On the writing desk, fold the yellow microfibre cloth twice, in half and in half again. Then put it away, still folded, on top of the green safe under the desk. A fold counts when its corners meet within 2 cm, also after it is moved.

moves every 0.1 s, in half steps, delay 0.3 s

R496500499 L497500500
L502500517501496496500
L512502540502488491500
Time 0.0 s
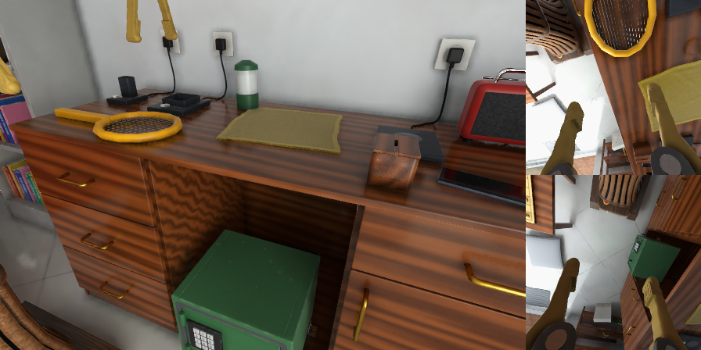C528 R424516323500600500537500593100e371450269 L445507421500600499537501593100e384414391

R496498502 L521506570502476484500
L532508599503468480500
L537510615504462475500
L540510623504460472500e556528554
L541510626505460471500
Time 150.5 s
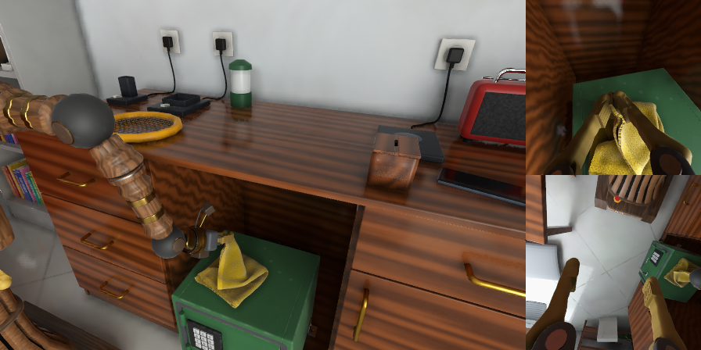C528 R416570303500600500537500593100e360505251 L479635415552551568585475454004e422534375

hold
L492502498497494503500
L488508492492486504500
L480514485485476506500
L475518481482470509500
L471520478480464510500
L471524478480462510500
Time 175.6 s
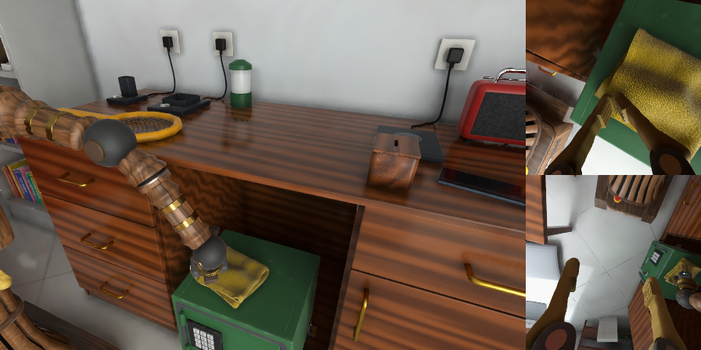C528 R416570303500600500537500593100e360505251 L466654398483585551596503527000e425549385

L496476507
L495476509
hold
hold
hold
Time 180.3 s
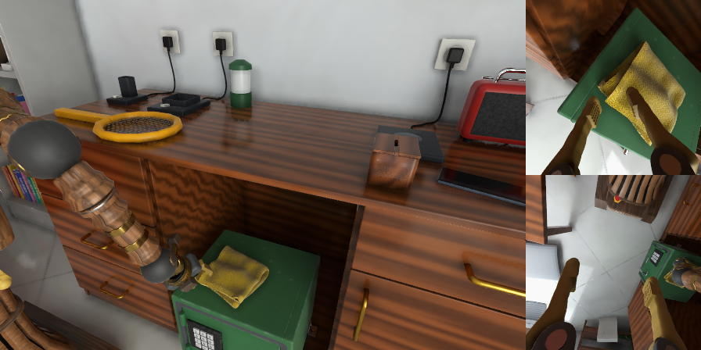C528 R416570303500600500537500593100e360505251 L461654394522579557579451538042e414541360

Le536500550
Le541500560
L497498501500500500500e546500572
Le547506576
L498498499e545508582
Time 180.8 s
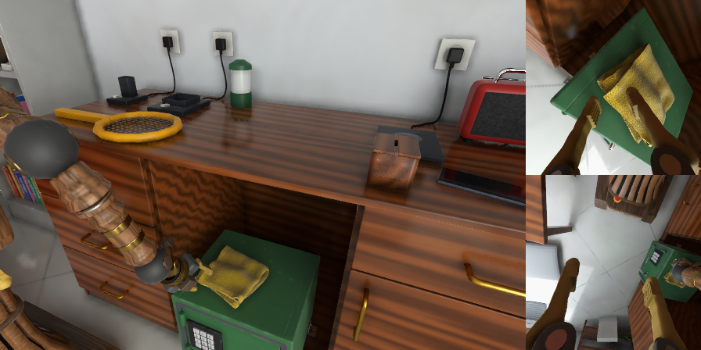C528 R416570303500600500537500593100e360505251 L462654394528579555569444546042e413541359

L501498498496496492500e533516561
L504498495494488481500
L504496493490482472500
L505498491488478467503
L504498493487480468500
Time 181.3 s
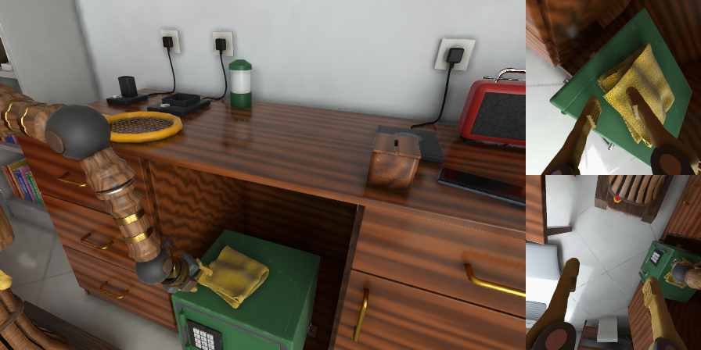C528 R416570303500600500537500593100e360505251 L462654393529578555565442549042e421538372

L504500493490482473500
L501498496494488481500
hold
L496498499497498495500
hold
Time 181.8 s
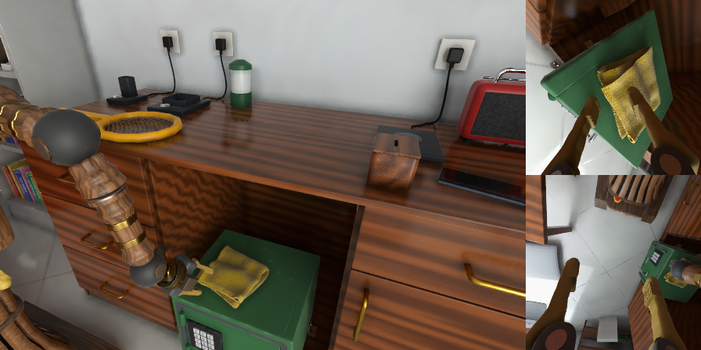C528 R416570303500600500537500593100e360505251 L464654392536576554546435560045e418539367

hold
hold
L500504506
L503508509502500501497e515532526
L506512515
L508508515500500500495
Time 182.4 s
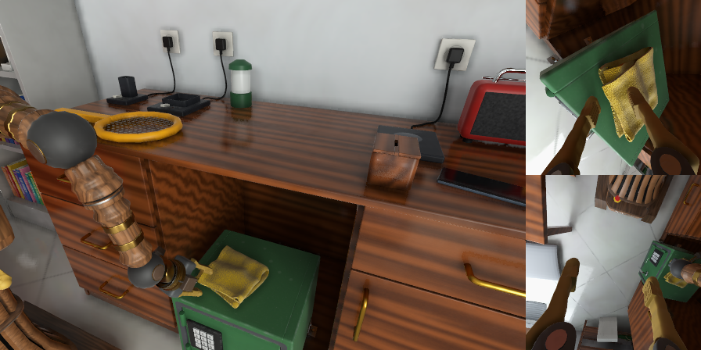C528 R416570303500600500537500593100e360505251 L464654391538575554543434562045e418539365

L507506517
L507504517500500500494
L503498509
L501492504500500500492
L496490501
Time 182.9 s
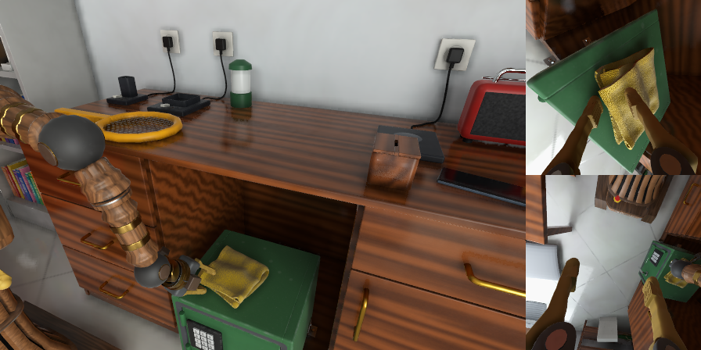C528 R416570303500600500537500593100e361504251 L466656394537575554543434562034e419542368

L494490498498500499490
L493494496499502497490
L493496496501502498493
L493500496
L494502498500500500497
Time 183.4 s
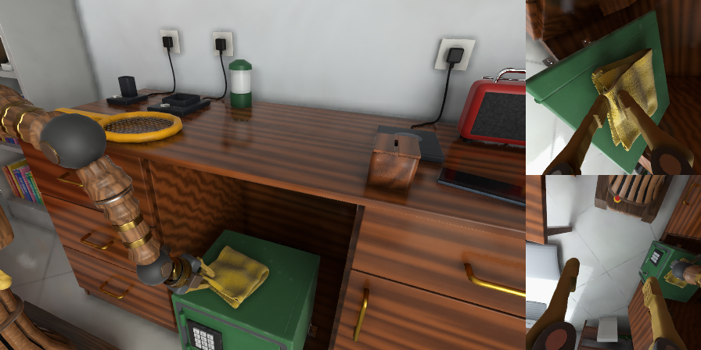C528 R416570303500600500537500593100e361504251 L466655395537576554543434562013e419541369

hold
hold
hold
L496498501
hold
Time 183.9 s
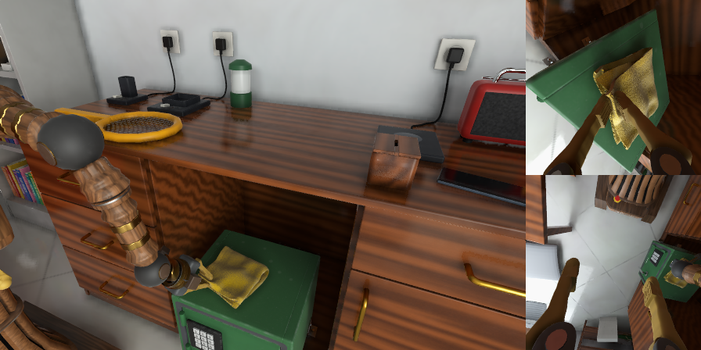C528 R416570303500600500537500593100e361504251 L466656394538575554543434562004e419541368

L496496501
L497490501
L499484504
L500480506
L500482506
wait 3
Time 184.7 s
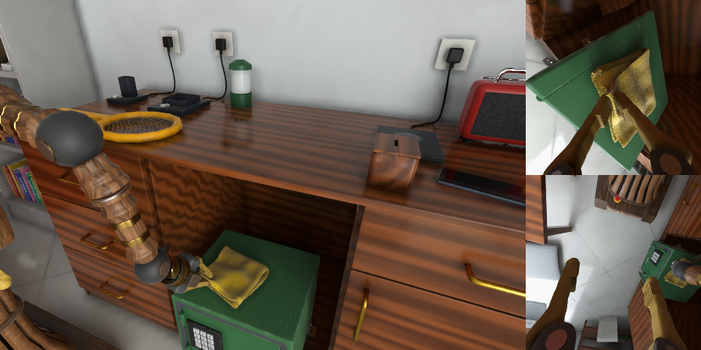C528 R416570303500600500537500593100e361504251 L466653394538575554543434562004e419540368

hold
L496496501511500493500
L496496501521500486500
L496494501527500482500
L497490501523500482510
L497488501514500488505
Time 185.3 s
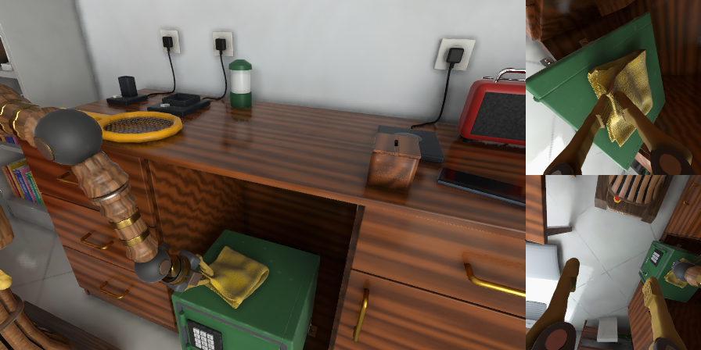C528 R416570303500600500537500593100e361504251 L466652395539573556542432560004e419539368

L497486501508500494506
L498488499503500497500
L496492499
hold
L496496499
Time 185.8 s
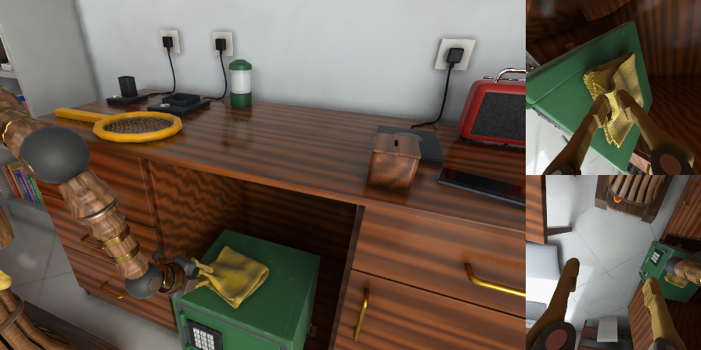C528 R416570303500600500537500593100e361504251 L466651395545562565535421551016e415544362

hold
hold
L496498501
L496500501500502500494
L496502501
L494504500500502500492
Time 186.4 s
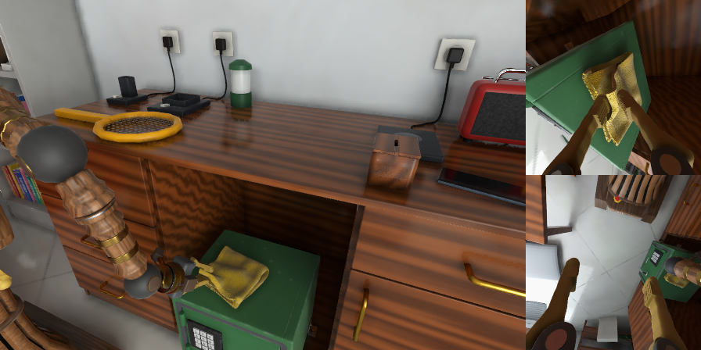C528 R416570303500600500537500593100e361504251 L466650394545561565535421551016e415544361

L494506498
L494506498500500500497
L496504499
hold
hold
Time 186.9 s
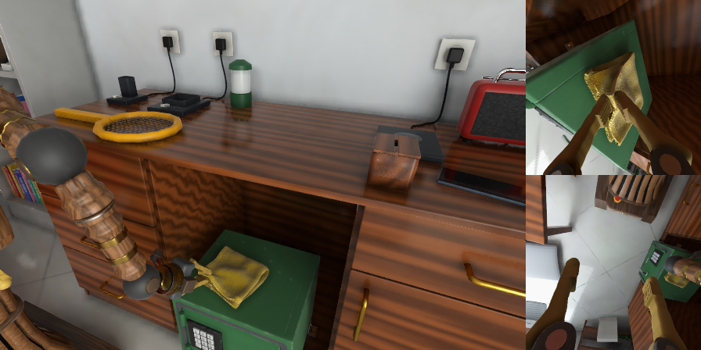C528 R416570303500600500537500593100e361504251 L466651394545561565536421550004e414545361

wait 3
L496498505501502498500
L497498510
L495496515503502497500
L494496519506502496500e506522513
L493496521506502494500e508522515
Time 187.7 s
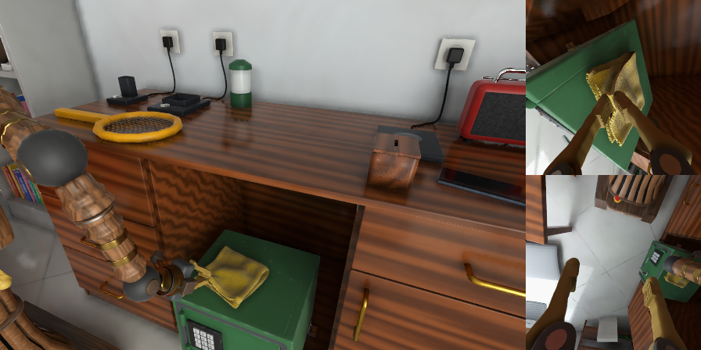C528 R416570303500600500537500593100e361504251 L466652394545561565535421550004e414545361

L493496523508502494500e509522518
L494496523506500494500e510520520
L493496523506500496500e512524521
L493496521506500496500
L494496517505502497500
